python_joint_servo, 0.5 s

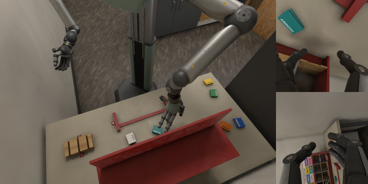R joints 35 64 -109 109 61 -9 -128, 500 -252 176, 93 33 -18, -16 -7 -98, 30, tips 0 -24 144, 23 23 146, 0 23 147, -23 23 147. L joints 60 79 -98 105 -52 -35 94, 403 526 85, 18 31 -94, -95 31 -8, 74, tips 0 47 145, 23 -102 129, 0 -44 147, -23 -102 129. Torso joints 931. Base. Camera 764 523 858, -44 -30 -85, -52 85 -2
right.servo_j([0.614, 1.116, -1.900, 1.899, 1.068, -0.159, -2.238])
right.gripper.move(0.030)
right.move_thumb(0.000, -0.024, 0.144)
right.move_index(0.023, 0.023, 0.146)
right.move_middle(0.000, 0.023, 0.147)
right.move_ring(-0.023, 0.023, 0.147)
left.servo_j([1.046, 1.372, -1.704, 1.833, -0.900, -0.613, 1.635])
left.gripper.move(0.074)
left.move_thumb(0.000, 0.047, 0.145)
left.move_index(0.023, -0.102, 0.129)
left.move_middle(0.000, -0.044, 0.147)
left.move_ring(-0.023, -0.102, 0.129)
torso.move(0.931)
base.move(0.000, 0.000, 0.000)

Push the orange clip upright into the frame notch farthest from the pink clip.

right.servo_j([0.615, 1.116, -1.899, 1.898, 1.066, -0.160, -2.237])
right.move_thumb(0.000, -0.025, 0.145)
right.move_middle(0.000, 0.024, 0.147)
right.move_ring(-0.023, 0.022, 0.146)
left.servo_j([0.937, 1.666, -1.732, 1.862, -0.733, -0.399, 1.544])
